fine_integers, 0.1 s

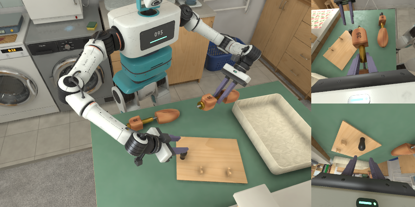R 555 -186 941, 9 76 -64, -99 15 4, 48. L 485 100 979, 2 -68 -73, -100 3 -5, 24. Base. Camera 851 -545 1687, -54 41 -74, 60 80 0
55492,-18568,94064,-15478,18300,7683,4805,48546,10044,97896,17460,-18366,7433,2351,0,0,0

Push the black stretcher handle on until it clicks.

56146,-19692,93514,-16159,18232,6977,4805,48507,10076,98093,17418,-18332,7486,38,-2,-5,-3
